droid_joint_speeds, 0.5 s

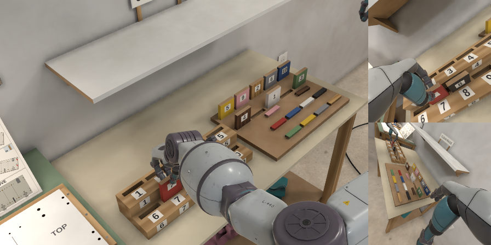R joints 11 62 39 118 88 -87 -19, 508 -531 1081, 0 0 -100, 83 55 0, 119, tips 21 -14 152, 30 130 154, 6 130 155. L joints 90 74 -81 96 68 -42 21, 740 494 889, 1 1 -100, -99 15 0, 10, tips 22 -43 153, 30 -73 154, 6 -73 155. Torso joints 472. Base. Camera 98 1066 1824, 53 -55 -64, -75 -66 -7

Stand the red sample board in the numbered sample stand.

[0.00, 0.00, -0.01, 0.00, -0.01, 0.00, 0.00, 0.00, 0.000, 0.000, 0.000, 0.000, 0.000, 0.000, 0.000, 0.000, 0.000, 0.00, -0.01, -0.04, -0.01, -0.02, 0.03, 0.02, 1.00, 0.000, 0.000, 0.000, 0.000, 0.000, 0.000, 0.000, 0.000, 0.000, 0.003, 0.000, 0.000, 0.000]
